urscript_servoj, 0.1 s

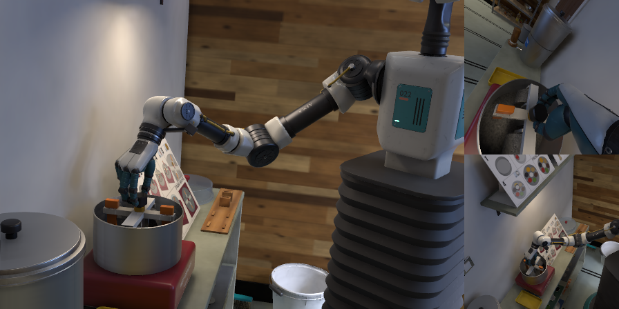R joints 34 36 84 45 -82 -17, 565 -434 247, -1 0 -100, 96 26 -1, 27, tips 13 26 124, 24 69 125, 5 67 124, -10 40 59, -21 40 53. Torso joints 359. Base. Camera 1291 478 692, -73 -63 -27, -67 74 8
servoj([0.5970, 0.6211, 1.4613, 0.7838, -1.4373, -0.3043])
rq_move(182)
set_thumb([0.013, 0.026, 0.124])
set_index([0.024, 0.069, 0.125])
set_middle([0.005, 0.067, 0.124])
set_ring([-0.010, 0.040, 0.059])
set_little([-0.021, 0.040, 0.053])
set_torso([0.359])
set_base([0.000, 0.000, 0.0000])

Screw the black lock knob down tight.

servoj([0.5375, 0.5196, 1.5708, 0.3923, -1.4409, 0.1776])
rq_move(222)
set_thumb([0.019, 0.057, 0.112])
set_index([0.021, 0.052, 0.120])
set_middle([0.005, 0.055, 0.119])
set_ring([-0.010, 0.041, 0.058])
set_base([0.000, 0.000, -0.0006])
